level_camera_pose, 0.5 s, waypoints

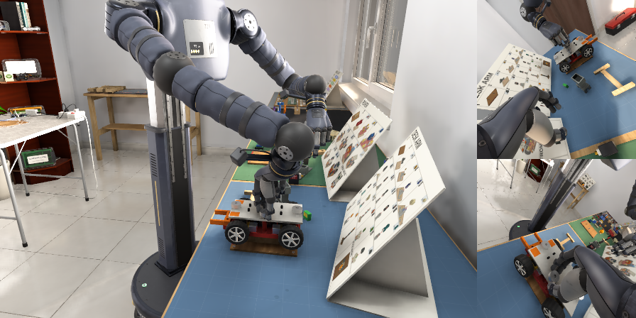R 62 361 668, 0 100 0, -25 0 97, 23, tips 15 28 124, 24 66 125, 6 67 125, -10 41 66, -21 39 59. L 231 321 988, 0 100 0, 7 0 100, 37, tips 14 -20 125, 23 -73 125, 7 -73 125, -10 -40 66, -21 -39 59. Base. Camera 1216, 0 33 94, 100 0 0
R515590417500600500475500597023t500500500i500500500m500500500r500500500l500500500 L558580497500600500507500600037t500500500i500500500m500500500r500500500l500500500 B500500500

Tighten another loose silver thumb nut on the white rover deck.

R515590417500600500506500600001t504532487i498483494m499484493r500500495l501500496 Li501500500
